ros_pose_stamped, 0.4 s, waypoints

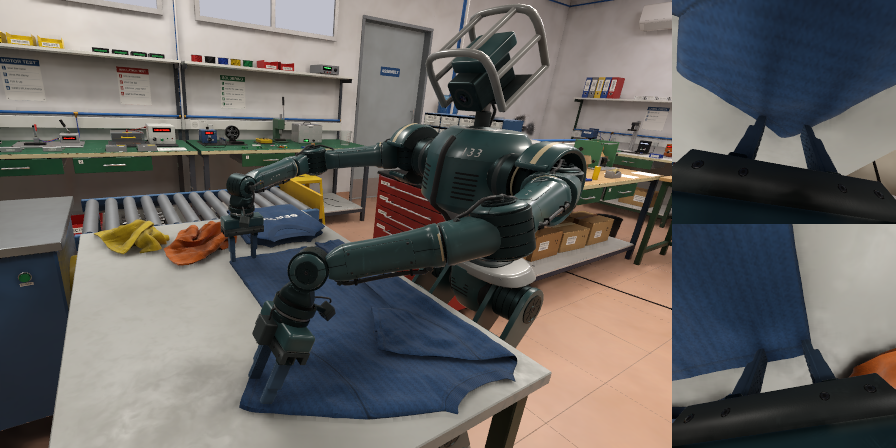R 555 -322 822, -1 -1 -100, 100 1 -1, 49. L 677 184 825, 38 0 -93, 0 100 -1, 49. Base. Camera 839 649 1274, -49 -81 -33, -86 50 6
right_pose: {position: {x: 0.5553, y: -0.3225, z: 0.8220}, orientation: {x: 0.704, y: 0.711, z: -0.006, w: 0.000}}
right_gripper: {position: 0.0491}
left_pose: {position: {x: 0.6767, y: 0.1838, z: 0.8252}, orientation: {x: -0.001, y: 0.981, z: -0.003, w: 0.193}}
left_gripper: {position: 0.0491}
base: {forward: 0.0000, left: 0.0000, turn_left: 0.000}

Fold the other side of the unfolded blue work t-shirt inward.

right_pose: {position: {x: 0.5554, y: -0.3225, z: 0.8147}, orientation: {x: 0.703, y: 0.711, z: -0.006, w: 0.000}}
left_pose: {position: {x: 0.6787, y: 0.1838, z: 0.8195}, orientation: {x: -0.001, y: 0.981, z: -0.003, w: 0.193}}
base: {forward: 0.0000, left: -0.0001, turn_left: 0.000}
